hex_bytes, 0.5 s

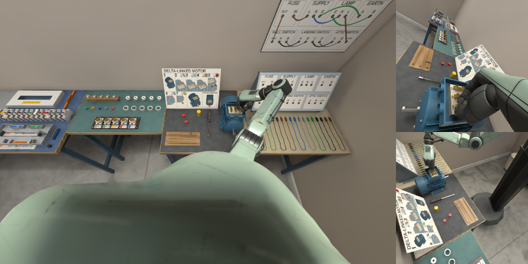R 274 707 556, -4 100 3, -86 -5 51, 0, tips 20 44 148, 22 68 150, 8 54 76, -14 52 67. Base. Camera 914, 0 88 48, 100 0 0

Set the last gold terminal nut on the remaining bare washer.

7F8804824800800800FFF800800800800800800800800800800800800800800800
